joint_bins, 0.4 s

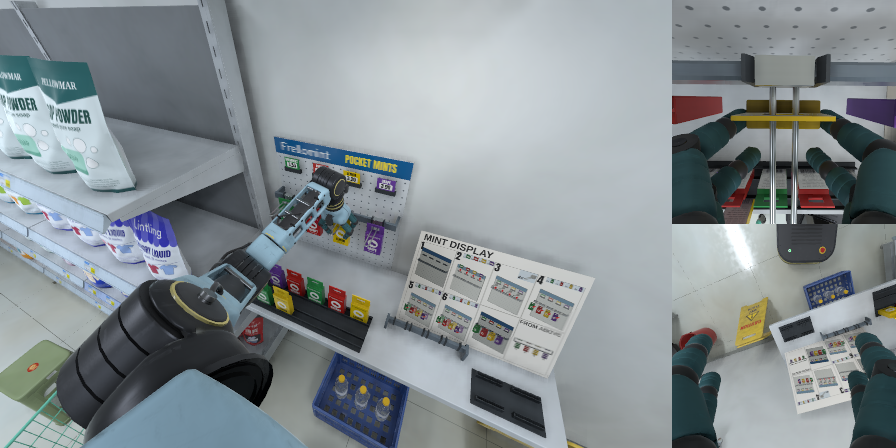R joints -13 146 46 101 -33 94 134, 375 -169 592, 0 0 -100, 0 100 0, 112, tips 19 -66 131, 19 66 131, -19 66 131, -19 -66 131. L joints 27 39 0 80 32 -91 103, 550 483 230, 29 11 -95, 34 -94 0, 52, tips 19 33 132, 19 -35 131, -19 -28 131, -19 28 131. Torso joints 852. Base. Head 45 40. Camera 114 61 762, 54 54 -64, 71 -71 0

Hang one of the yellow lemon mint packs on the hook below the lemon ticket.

128 128 128 128 128 128 128 255 128 128 128 128 128 128 128 128 128 128 128 128 128 128 128 128 128 128 128 137 128 135 128 128 120 128 128 123 128 128 133 128 128 128 128 128 128 128
